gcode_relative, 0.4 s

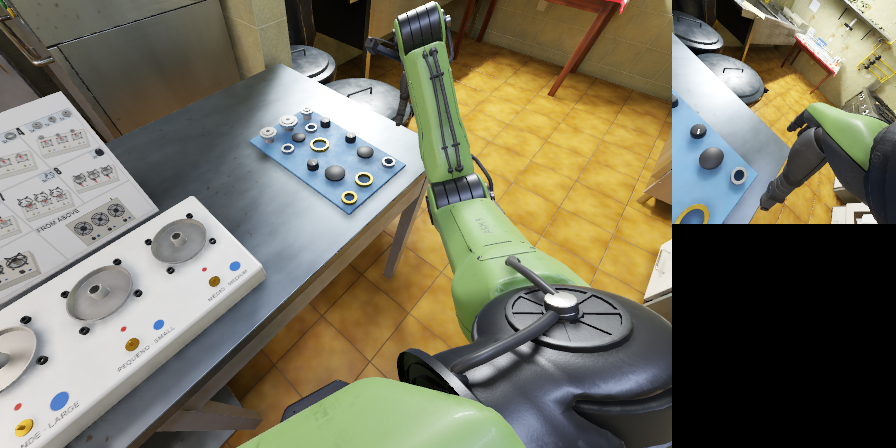R 598 -457 192, 0 0 -100, 57 -82 0, 72, tips 15 -13 123, 15 106 124, 7 43 74, -10 41 66. Base. Head -26 54. Camera 116 -32 585, 52 -25 -81, -44 -90 0

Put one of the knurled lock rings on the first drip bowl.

G91 G1 X9.4 Y8.4 Z-22.0 A0.1 B-0.1 C2.1 S53.4
M100 (thumb) -0.1 17.0 2.0
M100 (index) -0.1 -10.5 2.1
